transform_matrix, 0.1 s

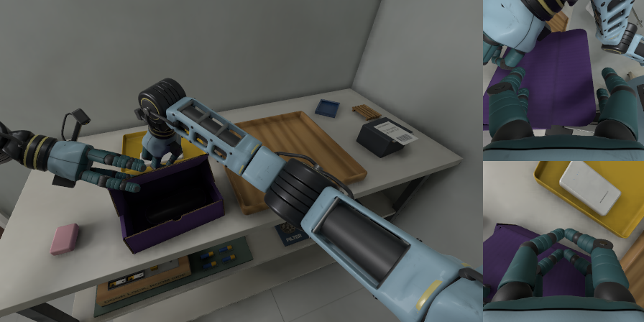R 626 59 106, 31 21 -93, 58 -81 0, 0, tips 19 -5 131, 19 8 130, -19 7 130, -19 -6 130. L 495 93 197, -11 -88 -47, -79 -20 57, 110, tips 19 63 131, 19 -63 131, -19 -66 131, -19 64 131. Base. Head -16 42. Camera 134 -22 520, 71 -21 -68, -28 -96 0
right matrix: 0.753 0.582 0.307 0.626 0.541 -0.813 0.215 0.059 0.375 0.004 -0.927 0.106; gripper: 0.000; thumb: 0.019 -0.005 0.131; index: 0.019 0.008 0.130; middle: -0.019 0.007 0.130; ring: -0.019 -0.006 0.130
left matrix: 0.598 -0.793 -0.115 0.495 -0.436 -0.202 -0.877 0.093 0.673 0.575 -0.466 0.197; gripper: 0.110; thumb: 0.019 0.063 0.131; index: 0.019 -0.063 0.131; middle: -0.019 -0.066 0.131; ring: -0.019 0.064 0.131
base: 0.000 0.000 0.000
head: -0.281 0.741

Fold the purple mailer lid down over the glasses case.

right matrix: 0.753 0.582 0.306 0.625 0.541 -0.813 0.215 0.058 0.374 0.004 -0.927 0.103; gripper: 0.001; thumb: 0.019 -0.003 0.130; index: 0.019 0.004 0.129; middle: -0.019 0.004 0.129; ring: -0.019 -0.002 0.129
left matrix: 0.672 -0.724 -0.155 0.498 -0.414 -0.193 -0.890 0.093 0.614 0.662 -0.429 0.195; gripper: 0.111; thumb: 0.018 0.064 0.131; index: 0.019 -0.064 0.131; middle: -0.019 -0.068 0.131
head: -0.280 0.741
